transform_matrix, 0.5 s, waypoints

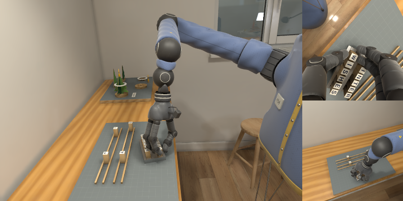R 586 2 69, 8 25 -97, 75 62 22, 19, tips 0 -22 177, 15 19 178, -15 21 179. Base. Camera 558 710 543, 7 -93 -37, -100 -5 -6
matrix: -0.656 0.751 0.076 0.586 0.742 0.623 0.246 0.002 0.137 0.218 -0.966 0.069; gripper: 0.019; thumb: 0.000 -0.022 0.177; index: 0.015 0.019 0.178; middle: -0.015 0.021 0.179
base: 0.000 0.000 0.000

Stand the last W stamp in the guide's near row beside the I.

matrix: -0.656 0.751 0.077 0.588 0.742 0.623 0.246 -0.024 0.137 0.218 -0.966 0.153; gripper: 0.050; thumb: 0.000 -0.037 0.177; index: 0.015 0.035 0.178; middle: -0.015 0.036 0.178
